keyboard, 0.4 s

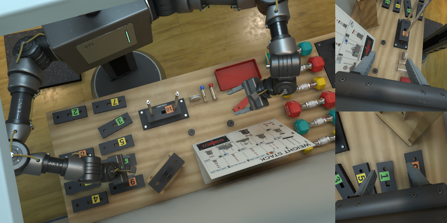R -162 1208 -17, 33 94 10, 27 0 -96, 72. L 260 1024 225, -61 77 -18, -28 0 96, 72. Base. Camera 1311, 0 98 18, 100 0 0

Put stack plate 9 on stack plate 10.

R> a16 f36 s66 k4 j15
